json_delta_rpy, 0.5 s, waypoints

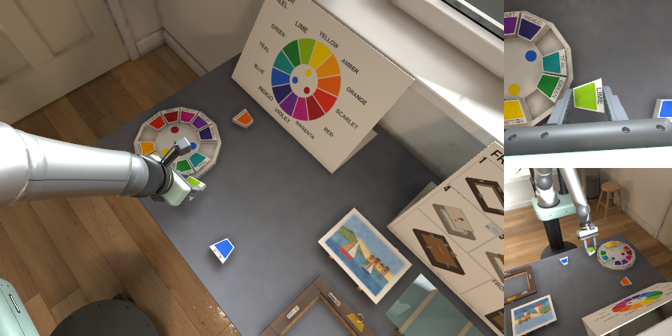R 545 109 73, 44 -2 -90, 8 -100 6, 42. Camera 457 -178 771, 29 30 -91, 76 -65 3

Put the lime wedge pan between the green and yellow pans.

{"arm": {"position": {"x": -9.3, "y": 59.4, "z": -0.9}, "rotation": {"roll": -1.7, "pitch": 0.2, "yaw": -34.4}, "grip": 0.30}}
